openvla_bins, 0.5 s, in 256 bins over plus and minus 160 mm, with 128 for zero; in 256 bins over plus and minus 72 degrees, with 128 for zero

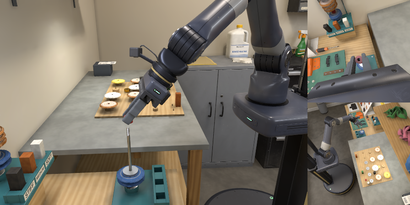R -64 35 614, -63 74 23, -9 -36 93, 21. Base. Camera 1302, -2 -93 -36

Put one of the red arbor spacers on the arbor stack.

127 144 131 128 128 128 0 128 128 128
